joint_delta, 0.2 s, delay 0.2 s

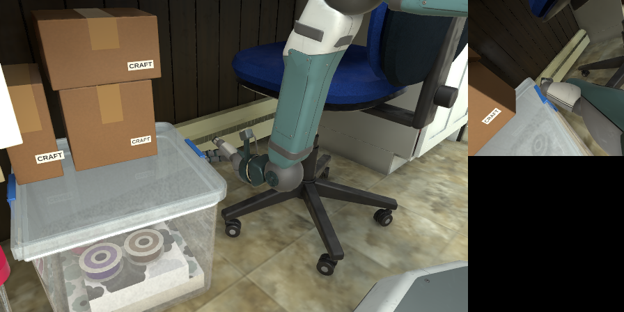R joints 32 81 92 -63 92, 629 -318 326, 96 10 -24, 5 -97 -23, 6, tips 50 86 78, 21 107 124, 4 106 125. Torso joints 234. Camera 376 372 741, 21 -85 -48, -97 -25 3

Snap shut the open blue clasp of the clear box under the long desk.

R498500500498502498t504495505i500492502m500492500
